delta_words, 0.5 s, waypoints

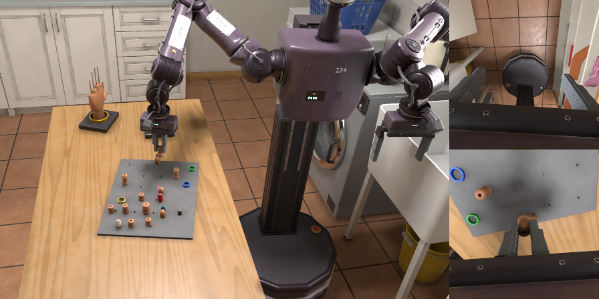R -163 860 1169, 0 100 0, -99 0 17, 16. L 475 644 889, 0 100 0, -100 0 -9, 110. Base. Camera 1829, 3 59 81, 100 -6 0

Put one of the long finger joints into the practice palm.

R left 165 up 70 away 67 tipaway 0 close 15 L left 1 B500500500
